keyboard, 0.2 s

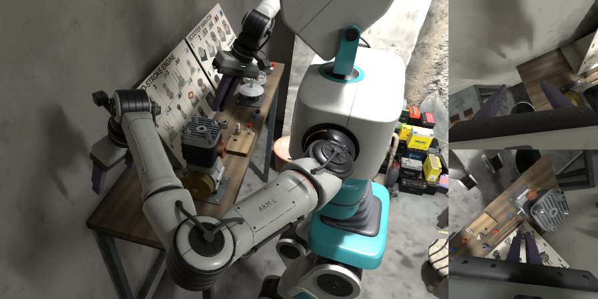R -17 582 880, -38 92 -5, -83 -37 -42, 12. L -261 595 604, -35 91 23, 54 0 84, 93. Base. Camera 824, 0 65 76, 100 0 0

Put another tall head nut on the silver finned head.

R> a19 r25 s25 i7 q16 j1 x12
